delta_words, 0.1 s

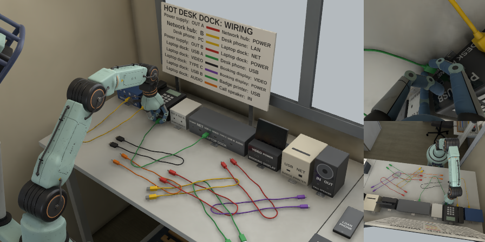R -190 1164 1643, 5 100 8, 56 -9 83, 30, tips 0 29 102, 17 10 147, -18 10 146. Base. Camera 1179, -4 58 81, 100 7 0

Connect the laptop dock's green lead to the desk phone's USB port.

R close 9t500500499i491495500m508496500
